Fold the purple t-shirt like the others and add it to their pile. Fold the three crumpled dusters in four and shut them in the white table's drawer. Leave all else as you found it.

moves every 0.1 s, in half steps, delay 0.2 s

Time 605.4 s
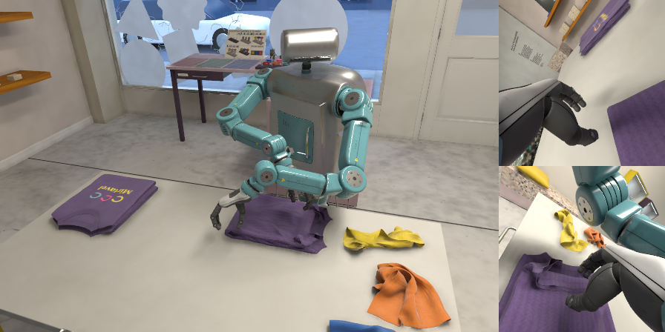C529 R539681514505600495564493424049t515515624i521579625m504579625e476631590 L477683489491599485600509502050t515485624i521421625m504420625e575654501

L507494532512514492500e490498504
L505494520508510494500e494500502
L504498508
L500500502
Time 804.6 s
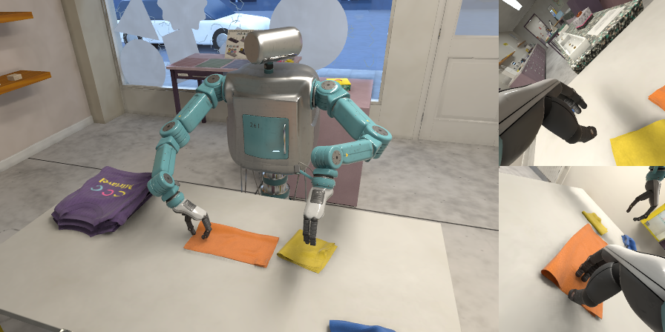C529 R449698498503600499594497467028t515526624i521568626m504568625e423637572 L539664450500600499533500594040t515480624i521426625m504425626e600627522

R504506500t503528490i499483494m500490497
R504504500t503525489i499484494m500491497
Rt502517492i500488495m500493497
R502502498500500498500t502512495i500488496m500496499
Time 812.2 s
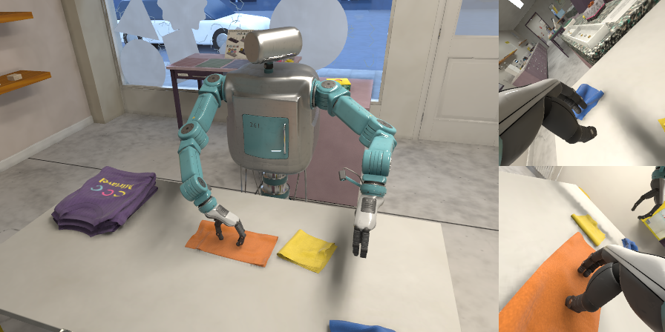C529 R477698489502600499593498463044t515519624i521576625m504579625e442635563 L568661433500600499533500594040t515480624i521426625m504425626e602622522

R500502500i499483495m500488497
Rt500506499i500493499m500492500
Rt500500502i500496500m500496501
R498502500500500498500t499495503i500499501m500500502
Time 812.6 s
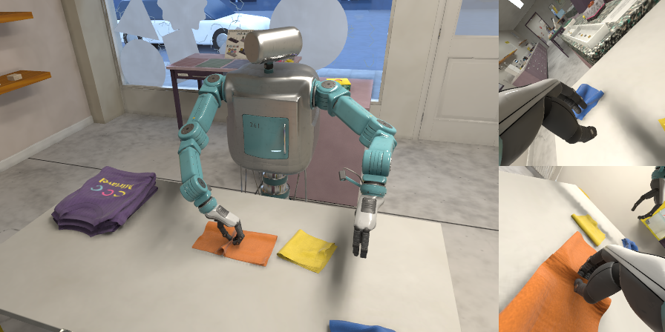C529 R477699489502600499593497463002t517545618i520560622m504564622e442635563 L568660433500600499533500594040t515480624i521426625m504425626e602622522

Rt499488505i500504502m500503502
Rt498483504i501509502m500505502
Rt499486504i501507502m500502502
Rt499489502i501505501
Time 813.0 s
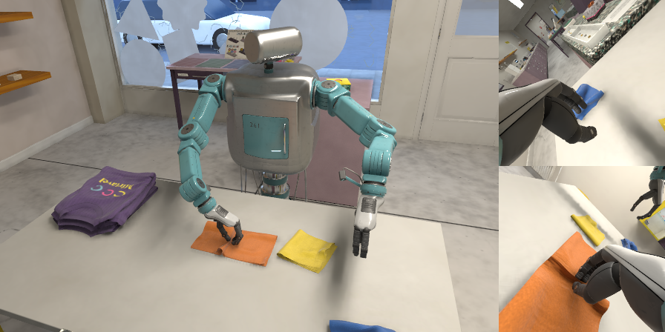C529 R477699489504600499593496463014t516535622i520563624m504566624e442636563 L568660433500600499533500594040t515480624i521426625m504425626e602622522

Rt499496502i500499501m500498501
Rt500503500i500498499m500499499
R498504500498500500500t501512497i499492498m500497498
R498506500498500498500t502523492i499486495m500493497
R500504500t503529487i499482493m500490496
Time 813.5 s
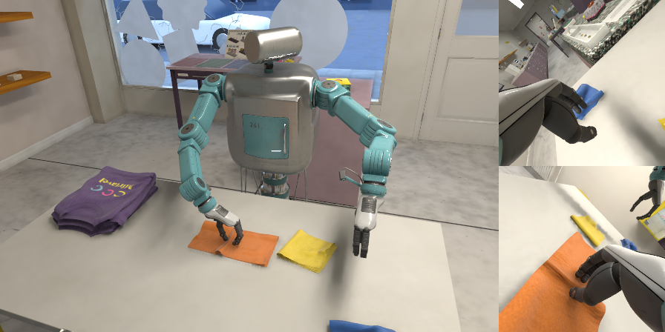C529 R477698489503600499593497463020t515531624i521565625m504565625e442636563 L568660433500600499533500594040t515480624i521426625m504425626e602622522

Rt503523489i500485494
R502500502500500498500t503521490m500494498
R500500500i499485494m500495498
R500500500498500498500t502521489m500494498
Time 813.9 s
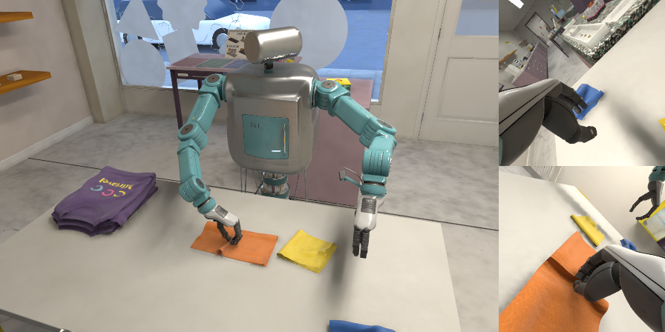C529 R477699489504600498593495463000t517544620i521558623m504559622e442636563 L568661433500600500533500594040t515480624i521426625m504425626e602622522

Rt502522489i499483493m500493498
R498500500i500482493
R498500500500500498500
R500500500t502523488i498481492m501493497
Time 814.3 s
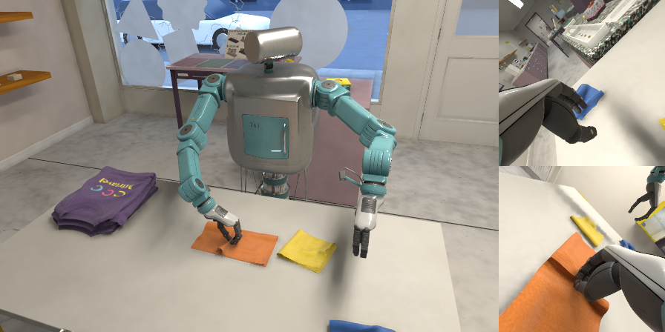C529 R477699489506600497593494463000t517544621i521559624m504558623e441637564 L568661433500600499533500594040t515480624i521426625m504425626e602622522

Rt502524488
hold
hold
Ri502480492m500493498
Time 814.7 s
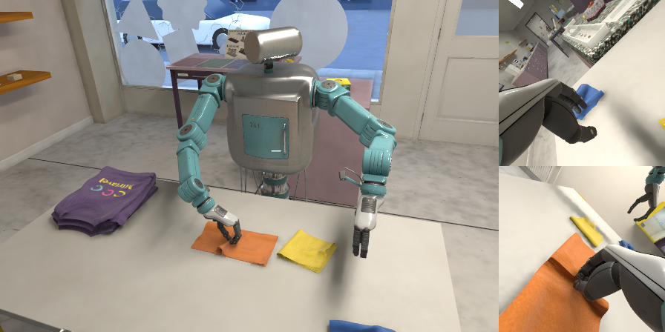C529 R477699489507600498593493463000t515545621i518559624m505557623e441637564 L568661433500600499533500594040t515480624i521426625m504425626e602622522

Rm500493497
Rt503524487m500492497
Rt502525487m500491497
hold
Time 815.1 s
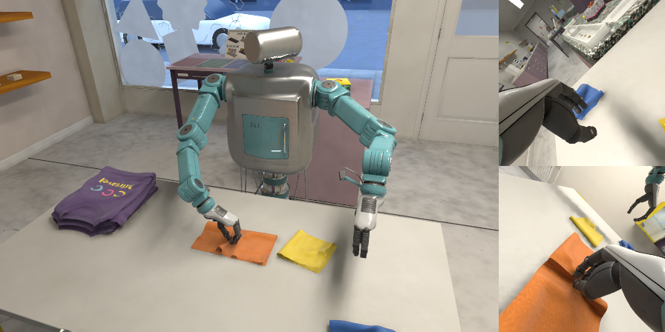C529 R477699489507600498593493463000t517545621i527556624m504557624e441637564 L568661433500600500533500594040t515480624i521426625m504425626e602622522

Rm500491496
Rt503525487
hold
R502492500i493483493m501491496
R504480500i493482492
R504472500500500502500t503525486
R504470500t503526486m501491496
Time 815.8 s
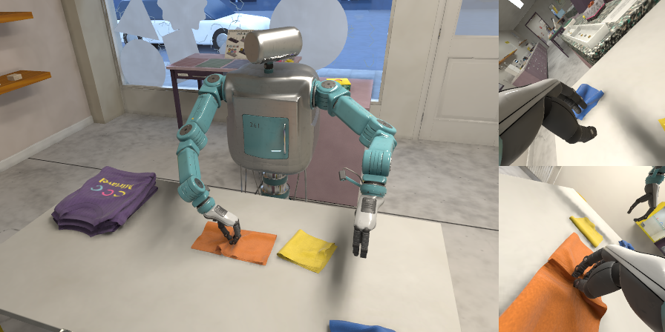C529 R477698489507600498593493463000t517546622i527555624m504556624e440636564 L568661433500600500533500594040t515480624i521426625m504425626e602622522

R508470500i491485493m501490496e486482496
R508468498502500502500e488480496
R512466500t503526486i491484493e490482496
R516464501m501490495
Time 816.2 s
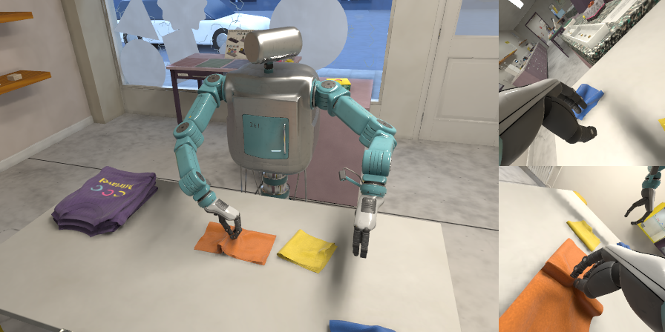C529 R478691489505600498593494463000t517546622i529553624m504555625e437633564 L568661433500600500533500594040t515480624i521426625m504425626e602622522

R520460501t503527485i491484492
R522460503
R522460503
R520460501
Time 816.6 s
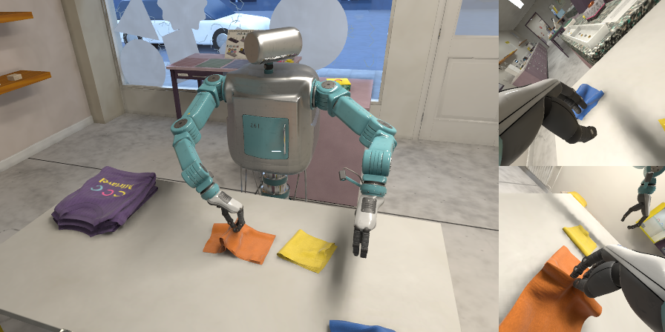C529 R481684489504600498593495463000t517546622i529553624m505555625e436630563 L568660433500600499533500594040t515480624i521426625m504425626e602622522

R522460501
R526462503
R528466503500500498500i491484492
R532468503
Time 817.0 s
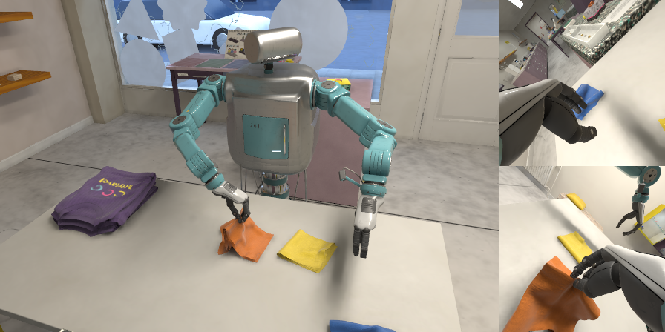C529 R487675489504600498593495463000t517546622i529553624m505555625e435626562 L568661433500600500533500594040t515480624i521426625m504425626e602622522

R536472503498500498500
R538474503498500498500i495480490
R536476501498500496500e512484492
R536476503
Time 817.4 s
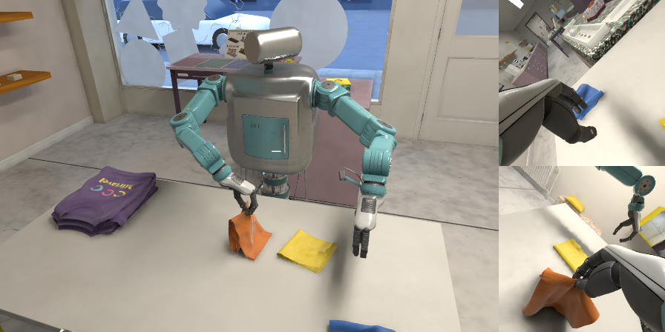C529 R493669490506600498593494463000t515547622i524555625m504555624e436624561 L568661433500600500533500594040t515480624i521426625m504425626e602622522

R536478503
R538478503500500498500
R532482501498500496500
R528486501498500494500
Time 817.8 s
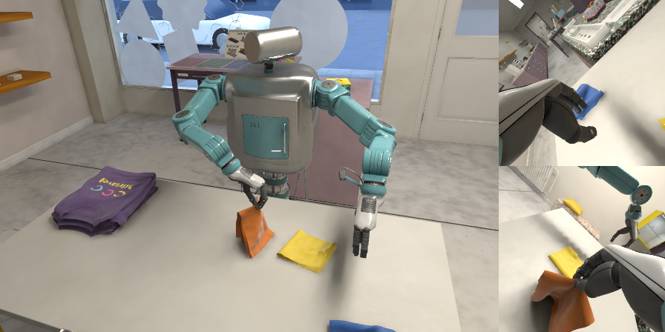C529 R502663490507600497593492463000t515547622i523555625m504555624e440620559 L568661433500600500533500594040t515480624i521426625m504425626e602622522

R526490501498500492500
R524492501496500492500
R516496501
R506498500
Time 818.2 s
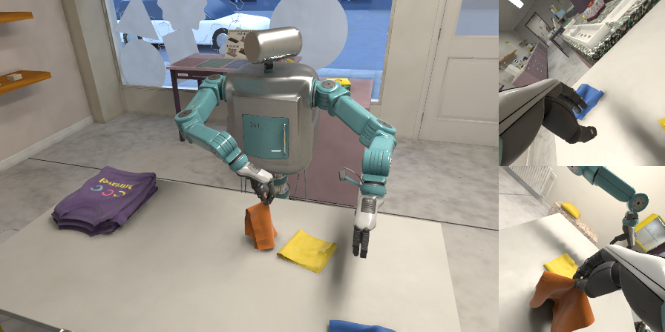C529 R507660490511599496592488463000t515547622i523555625m504555624e442620559 L568661433500600500533500594040t515480624i521426625m504425626e602622522

hold
hold
hold
hold
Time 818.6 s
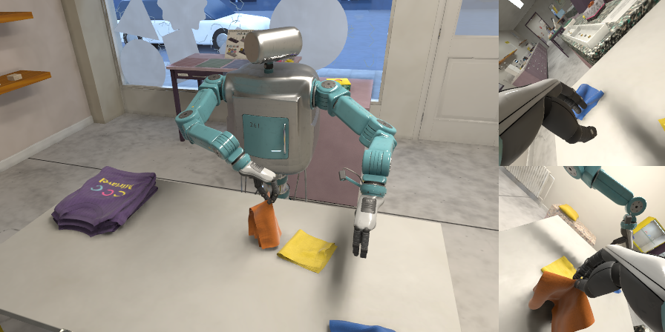C529 R510660490513599495592486463000t515547622i523555625m504555624e442621559 L568661433500600500533500594040t515480624i521426625m504425626e602622522

hold
hold
hold
hold
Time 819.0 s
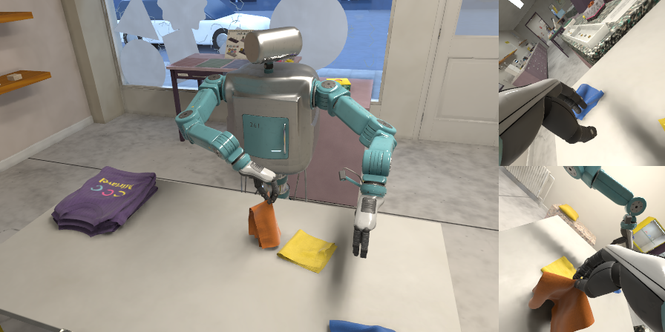C529 R510660490513599495592486464000t515547622i523555625m504555624e442621559 L568661433500600499533500594040t515480624i521426625m504425626e602622522

hold
R490502504500500498500
R478502509498500494500
R472502509496500492500
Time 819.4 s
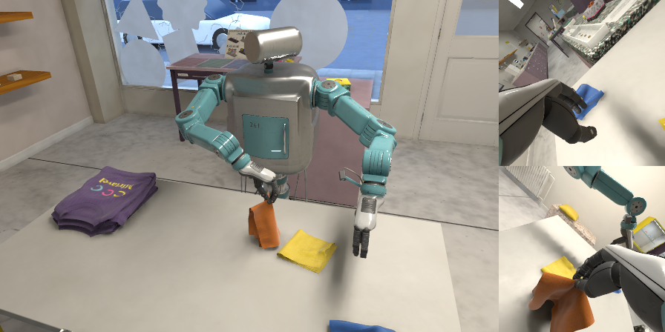C529 R509660491513599495592486464000t515547622i523555625m504555624e441621559 L568661433500600500533500594040t515480624i521426625m504425626e602622522

R472502509496500492500
R474504509498498492500
R474508509498498492500
R474514509498500492500
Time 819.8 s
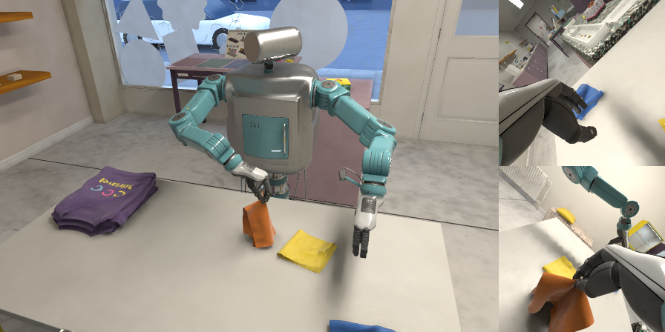C529 R503660493519598492591479464000t515547622i523555625m504555625e434625563 L568661433500600500533500594040t515480624i521426625m504425626e602622522

R472516509496500492500
R472520511496500492500e467520521
R474522509496500492500
R474526509498500490500
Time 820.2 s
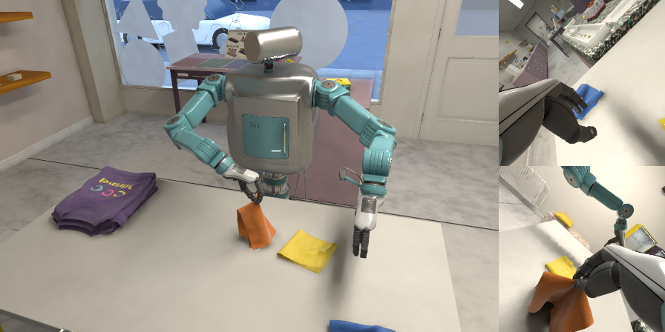C529 R497664495525596490590473465000t515547622i523555625m504555624e427629567 L568661433500600500533500594040t515480624i521426625m504425626e602622522

R474524509498500490500
R476524509496500492500
R478526507496500494500
R480526505498500496500
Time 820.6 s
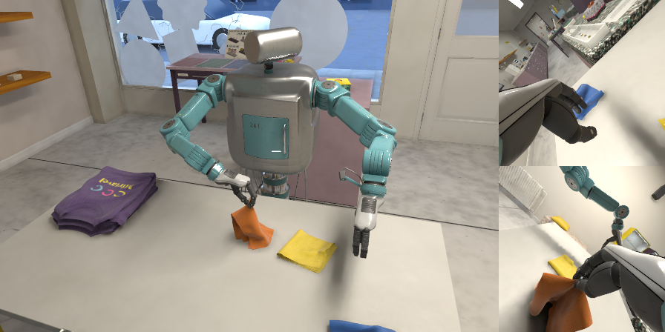C529 R492669497531594488588466465000t515547622i523555625m504555624e423635571 L568661433500600499533500594040t515480624i521426625m504425626e602622522

R482526505498500496500
R484526507498500494500
R482524505498500494500
R480526505498500494500
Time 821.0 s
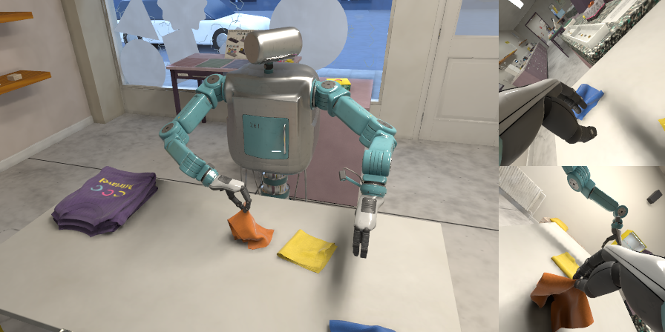C529 R488674498535593486586463466000t515547622i523555625m504555624e421640575 L568661433500600500533500594040t515480624i521426625m504425626e602622522

R482526507498500494500
R484524505
R484526505498500498500
R484526505
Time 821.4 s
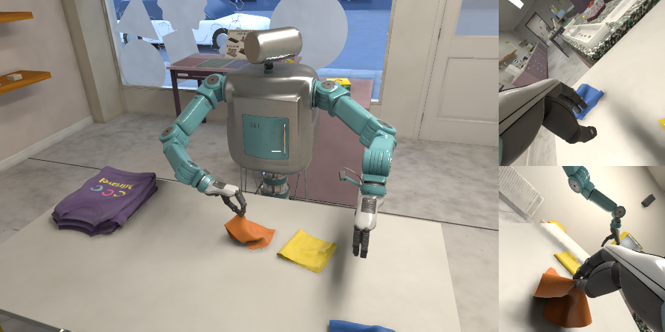C529 R485680499538591485585459467000t515547622i523555625m504555624e420644578 L568661433500600500533500594040t515480624i521426625m504425626e602622522

R486524506500500498500
R486524506500500498500
R486526506500500498500
R484524505498500498500
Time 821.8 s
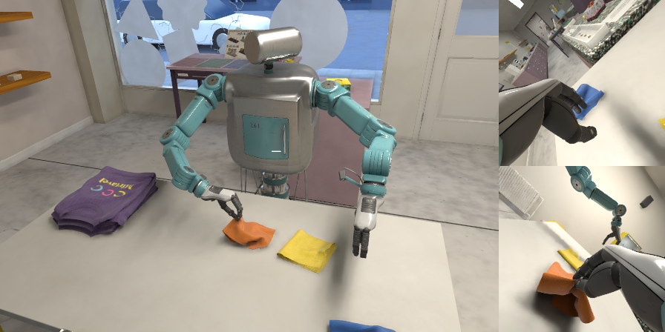C529 R482684500539591485584458467000t515546622i523555625m504555624e420646580 L568661433500600500533500594040t515480624i521426625m504425626e602622522

R484524505
R482526505500500498500e498506508
R482528505e498504506
R480528507
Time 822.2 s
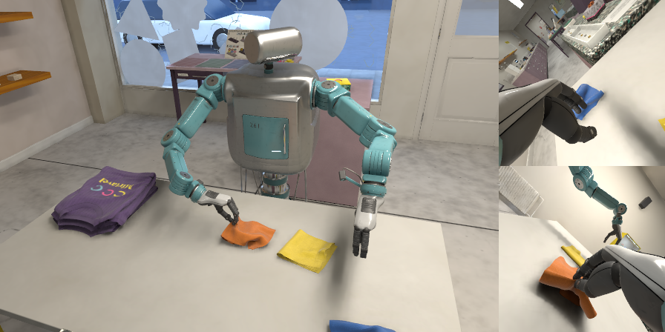C529 R478690502541590484584456467000t515546622i523555625m504555624e420649582 L568661433500600499533500594040t515480624i521426625m504425626e602622522

R480526507
R486516504
hold
hold
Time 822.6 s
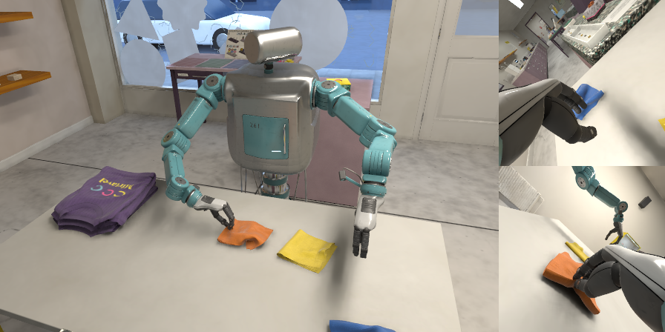C529 R474695503541590484583456467000t515546622i523555625m504555624e420651584 L568661433500600500533500594040t515480624i521426625m504425626e602622522

R498484502502500506500
R494468506504500512500
R490460506506500512500
R490462506506500512500
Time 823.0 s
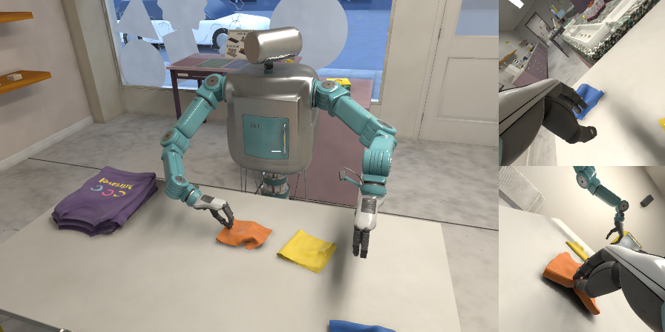C529 R474693503538591485585459467000t515546622i523555625m504555624e419650584 L568661433500600500533500594040t515480624i521426625m504425626e602622522

R492460506506500512500
R492460506506500514500
R490458506505500516500
R490458508507500516500
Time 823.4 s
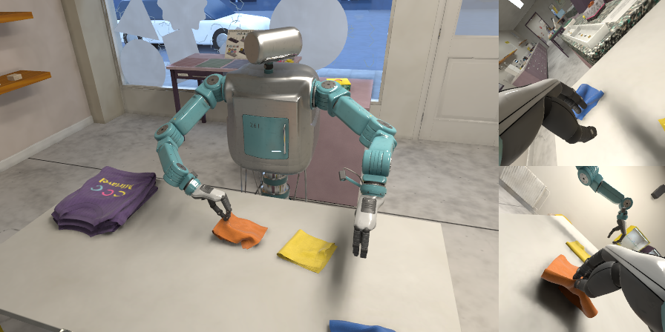C529 R471684505528595489589470465000t515547622i523555625m504555625e413642583 L568661433500600500533500594040t515480624i521426625m504425626e602622522

R490458508507500518500
R490456508507500518500e488452488
R492458508507498518500
R494460508507498518500
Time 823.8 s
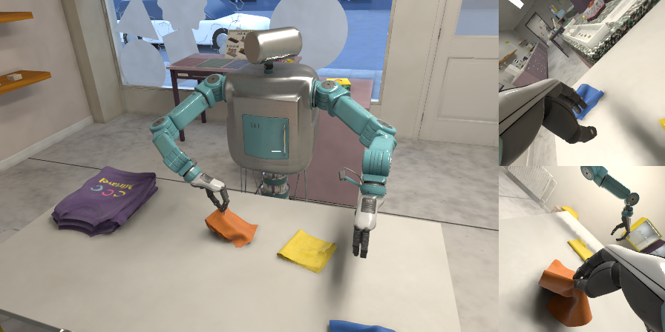C529 R469676506517598493591482464000t515547622i523555625m504555625e411636581 L568661433500600500533500594040t515480624i521426625m504425626e602622522

R498466506507500520500
R500472504507500520500
R504476504507500520500
R504480504507500518500
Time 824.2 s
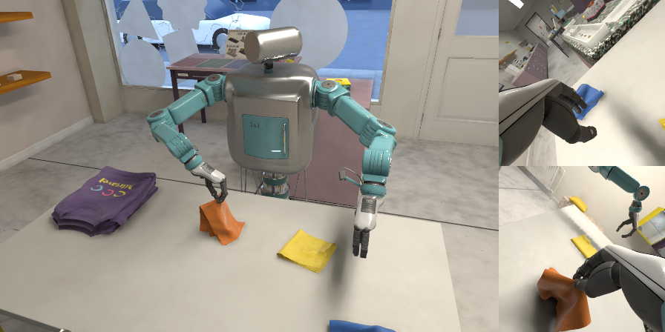C529 R467668508501600499593499463000t515547622i523556625m504555625e410625577 L568661433500600500533500594040t515480624i521426625m504425626e602622522

R504486502506500512500
R502496500
hold
hold
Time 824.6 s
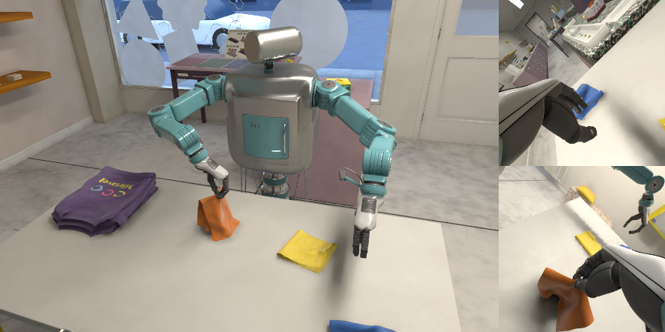C529 R467665509492600503593509464000t515547622i523556625m504556625e412621575 L568661433500600500533500594040t515480624i521426625m504425626e602622522

hold
hold
hold
hold
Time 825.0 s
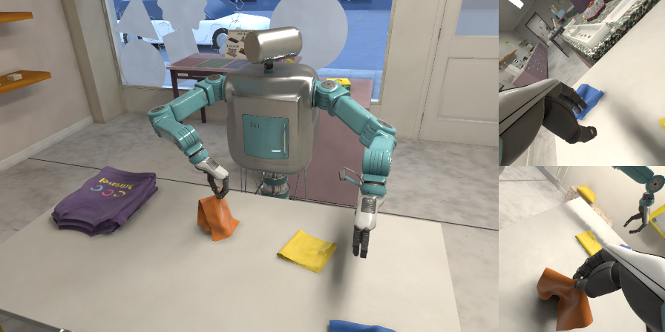C529 R467665509492600503593509464000t515547622i523556625m504556625e412621574 L568661433500600500533500594040t515480624i521426625m504425626e602622522

hold
hold
hold
hold
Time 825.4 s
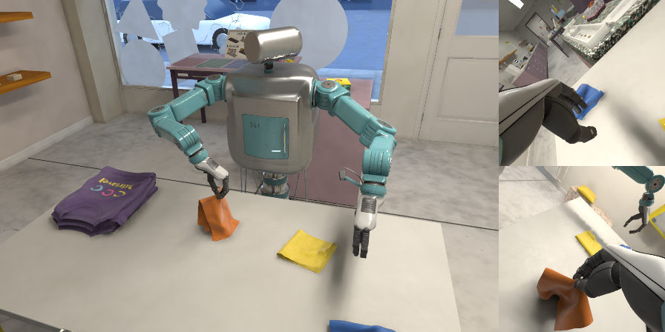C529 R467665509492600503593509464000t515547622i523556625m504556625e412621574 L568661433500600500533500594040t515480624i521426625m504425626e602622522

hold
hold
R500486500500500502500
R502474500502500506500
R506472500502500506500
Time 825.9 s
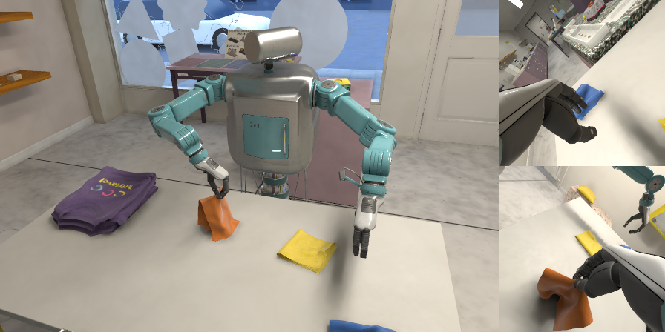C529 R467665509492600503593509463000t515547622i523556625m504556625e412620574 L568661433500600500533500594040t515480624i521426625m504425626e602622522

R508478498504500506500
R516486497502500506500
R524496493502500506500
R530504491502500504500
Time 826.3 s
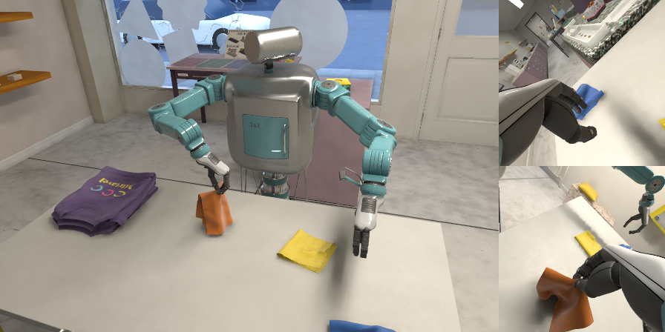C529 R468659508487599505592514464000t515547622i523556625m504556625e415617572 L568661433500600499533500594040t515480624i521426625m504425626e602622522

R530506489502500504500
R530510491502500504500
R528512491502500504500e523494485
R526514493500500504500
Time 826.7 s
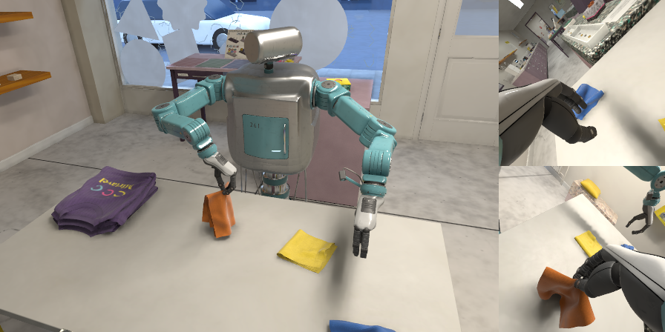C529 R474660507484599506592517464000t515547622i523556625m504556625e419616569 L568661433500600500533500594040t515480624i521426625m504425626e602622522

R526514491
R526516493500500502500
R524516493502500504500
R524516491
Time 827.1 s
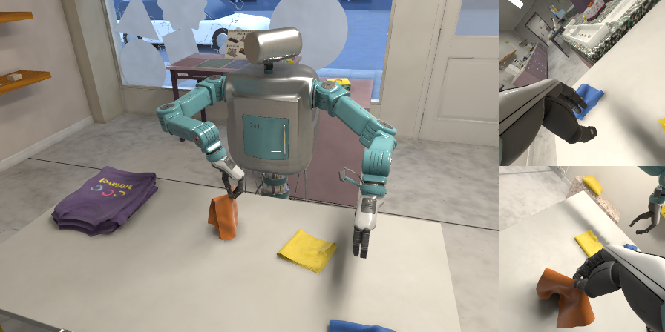C529 R480663505482598507591519464000t515547622i523556625m504556625e425616565 L568661433500600499533500594040t515480624i521426625m504425626e602622522

R524516493502500504500
R524518493
R524518493
R522518493
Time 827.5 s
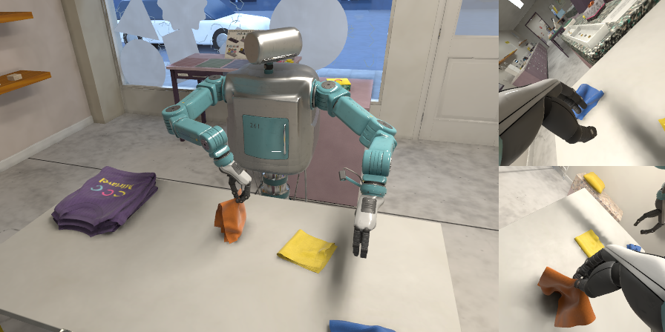C529 R485667503479597509591523464000t515547622i523556625m504556625e431617562 L568661433500600499533500594040t515480624i521426625m504425626e602622522

R522518493
R522520493500498502500
R522520493
R522520493500500502500
